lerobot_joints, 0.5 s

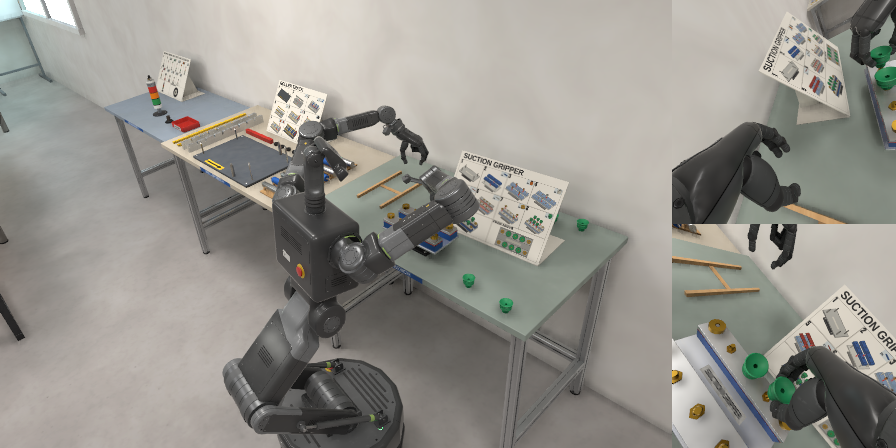R joints 132 26 -120 106 88 -44 54, 508 -27 985, 0 0 -100, 87 50 0, 25, tips 15 26 124, 23 66 125, 6 65 125, -10 42 56, -22 42 51. L joints 123 43 -112 67 126 -61 -28, 621 260 1042, 0 -1 -100, -70 71 -1, 47, tips 15 -16 124, 24 -77 125, 6 -77 125, -10 -41 66, -22 -40 59. Torso joints 226. Base. Camera -577 -1288 2066, 39 74 -55, 85 -52 -11
{"right_j1.pos": 131.8, "right_j2.pos": 26.0, "right_j3.pos": -120.1, "right_j4.pos": 105.8, "right_j5.pos": 88.0, "right_j6.pos": -44.2, "right_j7.pos": 53.5, "right_grip.pos": 26, "right_thumb_x.pos": 15.4, "right_thumb_y.pos": 25.5, "right_thumb_z.pos": 124.1, "right_index_x.pos": 23.3, "right_index_y.pos": 65.8, "right_index_z.pos": 125.3, "right_middle_x.pos": 5.9, "right_middle_y.pos": 64.9, "right_middle_z.pos": 125.4, "right_ring_x.pos": -10.0, "right_ring_y.pos": 42.3, "right_ring_z.pos": 56.2, "right_little_x.pos": -21.9, "right_little_y.pos": 42.1, "right_little_z.pos": 50.9, "left_j1.pos": 122.7, "left_j2.pos": 43.5, "left_j3.pos": -112.0, "left_j4.pos": 67.2, "left_j5.pos": 125.8, "left_j6.pos": -61.0, "left_j7.pos": -28.3, "left_grip.pos": 48, "left_thumb_x.pos": 15.2, "left_thumb_y.pos": -15.9, "left_thumb_z.pos": 124.1, "left_index_x.pos": 24.0, "left_index_y.pos": -77.5, "left_index_z.pos": 125.4, "left_middle_x.pos": 6.4, "left_middle_y.pos": -77.3, "left_middle_z.pos": 125.1, "left_ring_x.pos": -9.8, "left_ring_y.pos": -40.5, "left_ring_z.pos": 66.0, "left_little_x.pos": -21.7, "left_little_y.pos": -39.5, "left_little_z.pos": 59.5, "t1.pos": 225.7, "forward.pos": 0.0, "left.pos": 0.0, "turn_left.pos": 0.0}

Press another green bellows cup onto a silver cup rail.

{"right_j1.pos": 131.9, "right_j2.pos": 26.3, "right_j3.pos": -120.7, "right_j4.pos": 107.3, "right_j5.pos": 85.2, "right_j6.pos": -43.7, "right_j7.pos": 55.9, "right_grip.pos": 10, "right_thumb_x.pos": 16.3, "right_thumb_y.pos": 32.7, "right_thumb_z.pos": 122.2, "right_index_x.pos": 23.5, "right_index_y.pos": 62.0, "right_index_z.pos": 123.8, "right_middle_x.pos": 5.8, "right_middle_y.pos": 62.2, "right_middle_z.pos": 123.5, "right_ring_x.pos": -10.5, "right_ring_y.pos": 41.8, "right_ring_z.pos": 56.7, "right_little_x.pos": -21.6, "right_little_y.pos": 42.2, "right_little_z.pos": 51.1, "left_j1.pos": 122.7, "left_j2.pos": 43.4, "left_j3.pos": -112.0, "left_j4.pos": 67.1, "left_j5.pos": 125.8, "left_j6.pos": -61.0, "left_j7.pos": -28.4, "left_grip.pos": 49, "left_thumb_x.pos": 15.8, "left_thumb_y.pos": -16.0, "left_thumb_z.pos": 124.0, "left_index_x.pos": 24.0, "left_index_y.pos": -77.5, "left_index_z.pos": 125.4, "left_middle_x.pos": 6.4, "left_middle_y.pos": -77.3, "left_middle_z.pos": 124.8, "left_ring_x.pos": -9.9, "left_ring_y.pos": -40.6, "left_ring_z.pos": 66.1, "left_little_x.pos": -21.6, "left_little_y.pos": -39.5, "left_little_z.pos": 59.5, "t1.pos": 225.6, "forward.pos": 0.0, "left.pos": 0.0, "turn_left.pos": 0.0}
